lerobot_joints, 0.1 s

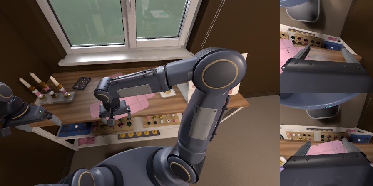R joints -30 28 24 106 -25 67 67, 307 36 130, 0 0 -100, 0 100 0, 110. L joints 14 -5 0 107 -20 73 -9, 329 358 171, 0 0 -100, 0 100 0, 110. Torso joints 375. Base. Head -14 50. Camera 46 -17 624, 62 -15 -77, -24 -97 0
{"right_j1.pos": -30.3, "right_j2.pos": 27.6, "right_j3.pos": 24.4, "right_j4.pos": 106.3, "right_j5.pos": -24.7, "right_j6.pos": 67.4, "right_j7.pos": 67.3, "right_grip.pos": 100, "left_j1.pos": 14.2, "left_j2.pos": -4.8, "left_j3.pos": 0.1, "left_j4.pos": 107.4, "left_j5.pos": -20.3, "left_j6.pos": 73.4, "left_j7.pos": -9.0, "left_grip.pos": 100, "t1.pos": 374.7, "forward.pos": 0.0, "left.pos": 0.0, "turn_left.pos": 0.0, "pan.pos": -13.9, "tilt.pos": 50.1}

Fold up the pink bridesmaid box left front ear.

{"right_j1.pos": -29.5, "right_j2.pos": 28.1, "right_j3.pos": 24.8, "right_j4.pos": 105.6, "right_j5.pos": -25.1, "right_j6.pos": 67.8, "right_j7.pos": 64.3, "right_grip.pos": 100, "left_j1.pos": 14.3, "left_j2.pos": -4.8, "left_j3.pos": 0.1, "left_j4.pos": 107.4, "left_j5.pos": -20.3, "left_j6.pos": 73.4, "left_j7.pos": -9.0, "left_grip.pos": 100, "t1.pos": 374.7, "forward.pos": 0.0, "left.pos": 0.0, "turn_left.pos": 0.0, "pan.pos": -13.9, "tilt.pos": 50.1}
